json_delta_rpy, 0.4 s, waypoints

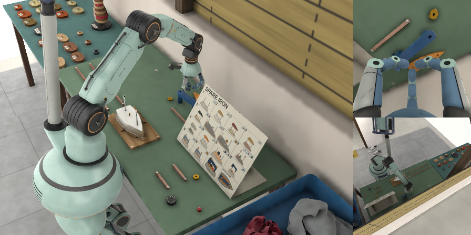R 536 193 115, -1 0 -100, 89 45 -1, 14, tips 0 -16 132, 13 7 132, -13 8 132. Base. Camera -335 -1155 1246, 39 67 -63, 86 -51 0

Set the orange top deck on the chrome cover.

{"arm": {"position": {"x": 39.1, "y": 15.9, "z": -16.8}, "rotation": {"roll": -0.1, "pitch": -0.5, "yaw": 30.1}, "grip": 0.11, "thumb": {"thumb_x": 0.0, "thumb_y": -0.2, "thumb_z": 0.3}, "index": {"index_x": 0.9, "index_y": 0.3, "index_z": 0.6}, "middle": {"middle_x": -1.0, "middle_y": 0.6, "middle_z": 0.6}}, "base": {"forward": -0.1, "left": 0.2, "turn_left": 0.0}}
